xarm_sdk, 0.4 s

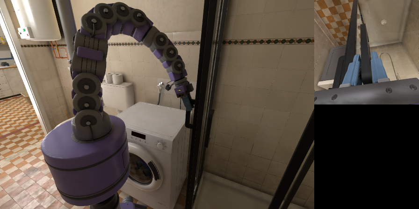R 499 67 1144, 34 -25 -91, 58 81 -1, 22. Base. Camera 264 -575 1452, 9 91 -40, 99 -11 -2
arm.set_servo_cartesian([498.7, 67.3, 1144.5, -179.5, 24.7, 144.7])
arm.set_gripper_position(202)
base.move(0.0, 0.0, 0.0)

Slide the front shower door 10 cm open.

arm.set_servo_cartesian([504.4, 75.6, 1144.3, -179.5, 24.7, 144.7])
arm.set_gripper_position(6)
